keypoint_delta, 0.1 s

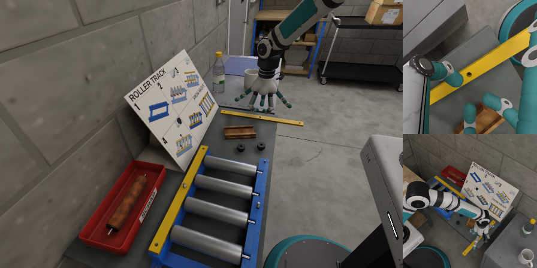R 228 478 736, 0 100 0, -33 0 -95, 37, tips 0 -27 133, 110 -36 132, 15 21 132, -16 21 132, -111 -36 131. Base. Camera 527, -3 63 77, 100 5 0

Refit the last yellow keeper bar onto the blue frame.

R500502499501501506498501498t500500500i503499497m500500500r500500500l498500498 B500500500
